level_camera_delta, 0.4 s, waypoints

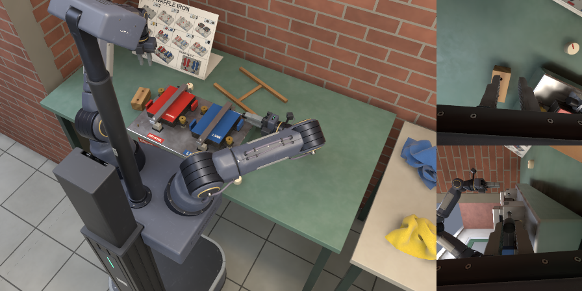R 104 1174 1056, -87 0 49, 4 100 7, 18. L -325 1108 1319, 0 100 0, 99 0 -17, 28. Base. Camera 2096, -1 79 61, 100 1 0

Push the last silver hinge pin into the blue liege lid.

R492500506500500500482 L500499499 B500500500
